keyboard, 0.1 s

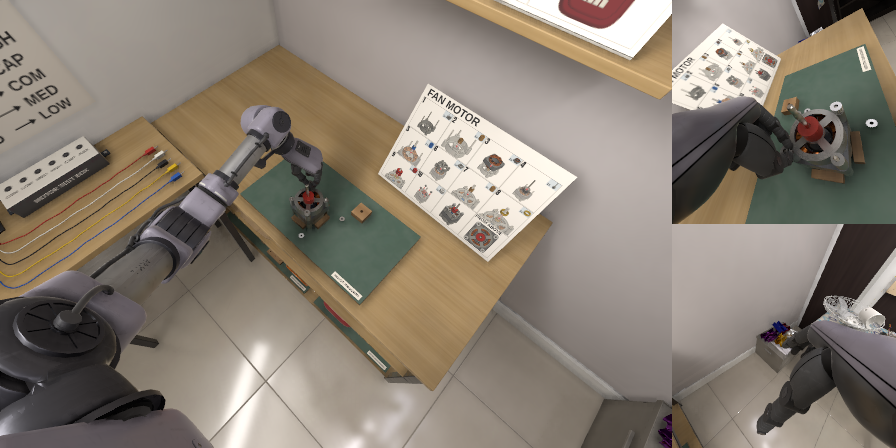R 430 587 -135, 12 94 32, 94 0 -35, 96, tips 15 -12 123, 26 105 124, 5 106 125, -16 106 122, -40 102 103. L -76 733 502, 0 100 0, -98 0 18, 0, tips 14 -39 123, 21 -54 123, 5 -44 67, -11 -40 59, -27 -38 53. Base. Head 43 63. Camera 833, 0 89 45, 100 0 0

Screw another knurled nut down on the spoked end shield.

L> e9 thumb -1 3 2 index 0 -3 2 middle 0 0 -1 ring 0 -1 -1
